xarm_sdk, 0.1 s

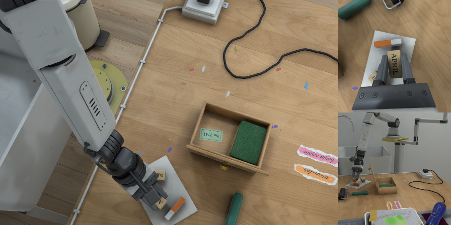R 684 63 796, 62 27 -74, 40 -92 0, 23. Camera 791 47 1600, -33 15 -93, 43 91 0
arm.set_servo_cartesian([684.0, 63.4, 796.1, 180.0, -42.3, 23.6])
arm.set_gripper_position(290)

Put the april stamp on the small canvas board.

arm.set_servo_cartesian([684.0, 63.4, 788.1, 180.0, -42.3, 23.6])
arm.set_gripper_position(175)
